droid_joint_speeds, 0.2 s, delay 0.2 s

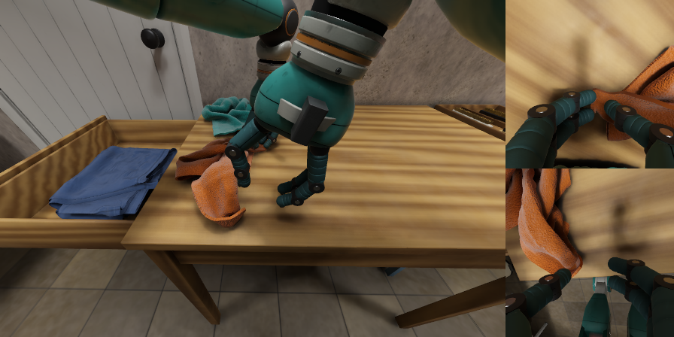R joints 57 26 -49 112 62 -97 172, 357 20 882, 1 27 -96, -3 -96 -27, 41, tips 0 -29 145, 12 28 146, -12 28 147. L joints 85 12 -72 35 79 -83 -11, 574 41 822, -3 5 -100, -64 77 6, 9, tips 0 25 145, 12 -1 147, -12 -2 147. Torso joints 484. Base. Head 9 40. Camera 192 13 1050, 76 11 -64, 15 -99 0

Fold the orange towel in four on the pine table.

[0.00, 0.00, 0.00, 0.01, 0.00, 0.00, 0.01, 0.68, 0.000, 0.000, 0.000, 0.000, 0.000, 0.000, 0.000, 0.000, 0.000, 0.01, -0.01, 0.00, -0.02, 0.00, 0.00, -0.01, 1.00, 0.000, -0.015, -0.005, 0.000, 0.016, -0.003, 0.000, 0.009, -0.005, 0.000, 0.000, 0.000, 0.00, 0.00, 0.00]
